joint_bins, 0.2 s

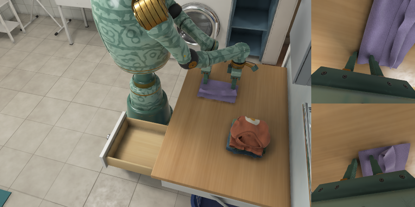R joints 27 -8 -9 60 141 106 6, 459 -142 814, -3 -4 -100, -46 -89 5, 37. L joints 37 -3 -76 67 64 -93 68, 329 -71 815, -3 -7 -100, -46 -89 7, 36. Torso joints 465. Base. Camera -77 -1085 1790, 8 68 -73, 98 -18 -6

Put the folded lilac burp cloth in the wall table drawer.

127 129 128 130 128 129 127 73 128 126 128 126 128 129 127 73 128 128 128 128
